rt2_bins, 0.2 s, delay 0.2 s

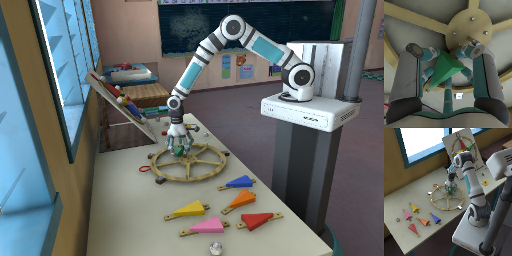R 467 -356 39, 0 6 -100, 93 -38 -2, 62, tips 0 -39 147, 35 -11 146, 23 32 147, -23 32 147, -38 -13 147. Base. Camera 1126 566 610, -58 -72 -37, -77 64 -5

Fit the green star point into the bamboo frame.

0 128 125 129 128 128 128 105 128 126 128 132 126 128 129 130 128 127 130 128 126 128 128 128 128 128
